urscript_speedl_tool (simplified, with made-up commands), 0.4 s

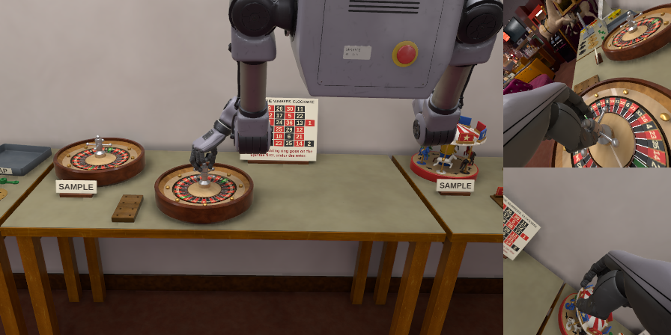R 550 325 1432, 13 98 15, 1 -16 99, 10, tips 15 29 124, 22 64 126, 5 44 74, -11 40 66, -27 38 59. L -142 634 1336, 0 100 0, 94 0 34, 21, tips 15 -27 125, 22 -63 126, 5 -63 126, -11 -40 66, -27 -37 60. Base. Camera 764, 1 43 90, 100 -3 0

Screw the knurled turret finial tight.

right: speedl(in_tool([0.000, 0.000, 0.000, 0.00, 0.00, 0.00]), a=5)
right: rq_move(229)
right: set_thumb([0.000, 0.000, 0.000])
right: set_index([0.000, 0.000, 0.000])
right: set_middle([0.000, 0.000, 0.000])
right: set_ring([0.000, 0.000, 0.000])
right: set_little([0.000, 0.000, 0.000])
left: speedl(in_tool([0.000, 0.000, 0.000, 0.00, 0.00, 0.00]), a=5)
left: rq_move(247)
left: set_thumb([0.005, -0.056, -0.016])
left: set_index([-0.003, 0.026, -0.008])
left: set_middle([0.000, 0.019, -0.009])
left: set_ring([0.000, 0.000, -0.010])
left: set_little([0.000, 0.000, -0.011])
set_base([0.000, 0.000, 0.000])
